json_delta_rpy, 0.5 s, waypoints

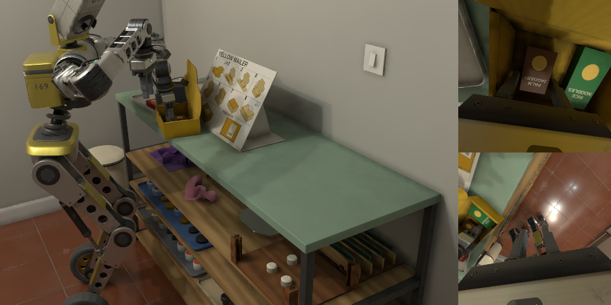R 298 -256 233, 3 0 -100, -34 -94 -1, 30. L 372 49 22, 10 1 -100, 13 -99 0, 61. Base. Camera 332 -1915 751, 12 90 -41, 99 -15 -3

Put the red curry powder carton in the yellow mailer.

{"left": {"position": {"x": -1.5, "y": -0.3, "z": 33.9}, "rotation": {"roll": 0.0, "pitch": -0.1, "yaw": 0.0}}, "base": {"forward": -0.1, "left": 0.0, "turn_left": 0.0}}
